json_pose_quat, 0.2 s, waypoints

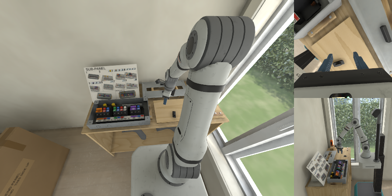R 467 -44 120, -1 1 -100, 87 -49 -1, 60. Base. Head -5 49. Camera 1 143 694, 65 -6 -76, -9 -100 0
{"arm": {"position": [0.467, -0.044, 0.120], "rotation": [0.005, -0.864, -0.503, 0.001], "gripper": 0.060}, "base": [0.000, 0.000, 0.000], "head": [-0.086, 0.856]}

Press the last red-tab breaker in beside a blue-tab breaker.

{"arm": {"position": [0.474, -0.109, 0.119], "rotation": [0.001, -0.901, -0.434, 0.003]}}
